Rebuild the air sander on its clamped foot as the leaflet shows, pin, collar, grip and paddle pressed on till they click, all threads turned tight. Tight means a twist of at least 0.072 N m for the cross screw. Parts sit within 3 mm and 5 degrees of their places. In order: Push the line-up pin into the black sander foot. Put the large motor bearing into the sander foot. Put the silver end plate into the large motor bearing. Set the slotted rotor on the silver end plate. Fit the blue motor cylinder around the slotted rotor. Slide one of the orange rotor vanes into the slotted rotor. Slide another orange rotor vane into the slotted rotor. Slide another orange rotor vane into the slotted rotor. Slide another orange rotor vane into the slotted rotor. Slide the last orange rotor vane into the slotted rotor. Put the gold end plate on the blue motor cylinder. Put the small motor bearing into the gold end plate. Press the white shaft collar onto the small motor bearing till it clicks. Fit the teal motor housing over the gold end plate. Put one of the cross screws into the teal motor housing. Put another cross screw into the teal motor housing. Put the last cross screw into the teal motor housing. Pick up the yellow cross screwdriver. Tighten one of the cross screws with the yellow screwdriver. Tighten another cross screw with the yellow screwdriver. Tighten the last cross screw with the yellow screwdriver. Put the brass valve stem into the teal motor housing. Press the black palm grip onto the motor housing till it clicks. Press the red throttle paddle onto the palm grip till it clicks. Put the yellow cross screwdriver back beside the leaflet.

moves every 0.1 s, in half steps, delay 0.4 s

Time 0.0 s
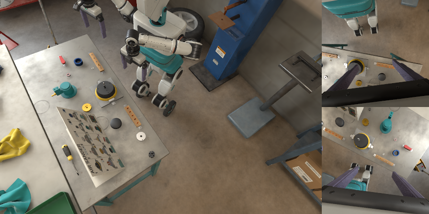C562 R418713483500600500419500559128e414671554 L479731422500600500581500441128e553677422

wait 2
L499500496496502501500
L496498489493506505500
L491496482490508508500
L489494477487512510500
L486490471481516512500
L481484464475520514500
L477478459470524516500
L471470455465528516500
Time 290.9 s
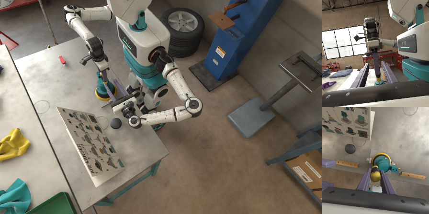C562 R434744421500600500448500586033e392687483 L448724400444494582583500556048e557711360

R500504500500610500500
R500504500500610500500
R500504500500610500500
R499504498500610500500e513470506
R499504498500608500500
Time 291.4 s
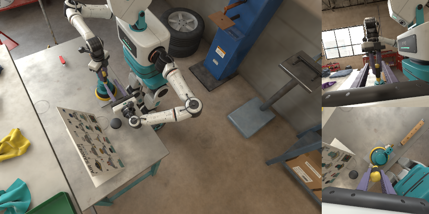C562 R434744421500600500547500588033e394681485 L448724400444494582583500556048e557711360

R499504498500608500500
R500504500500610500500
R500504500500610500500
R500504500500608500500e522466506
R500504500500608500500
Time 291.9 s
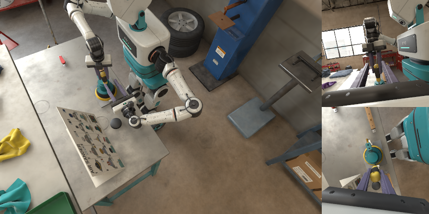C562 R434744421500600500600500504033e397674486 L448724400444494582583500556048e557711360

R500504500500610500500
R500504500500610500500
R500504500500610500500
R500506500500608500500
R500506500500606500500e538468504
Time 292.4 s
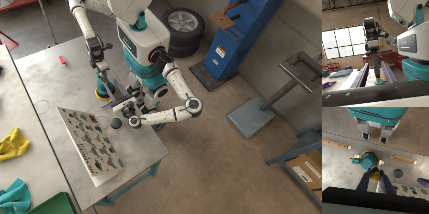C562 R433744421500600500555500416033e402665488 L448724400444494582583500556048e557711359

R500504500500596500500
R500504500500578500500
R500504500500544500500
hold
R500504500500502500500
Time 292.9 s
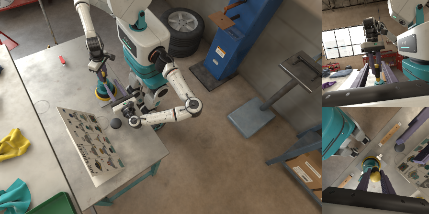C562 R433744421500600500457500410033e410657489 L448724400444494582583500556048e557711359

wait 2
R500500500500498500500
R500496500500490500500
R500496500500462500500
R502496499500432500500
R502498499500408500500
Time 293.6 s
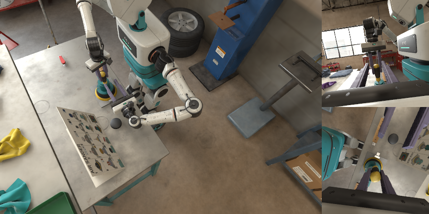C562 R433744421500600500434500425033e414654490 L448724400444494582583500556048e557711360

R500500500500394500500
R500500500500388500500
R502500499500386500500
R502500499500386500500
R502500499500388500500
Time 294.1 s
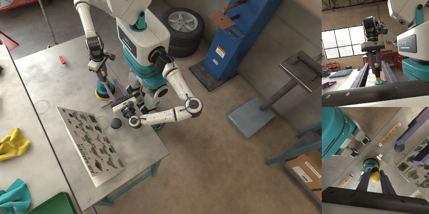C562 R433744421500600500476500403033e409658489 L448724400444494582583500556048e557711360

R502500499500388500500e479528496
R501500502500386500500
R501500502500386500500
R503500501500388500500
R501500502502388499500
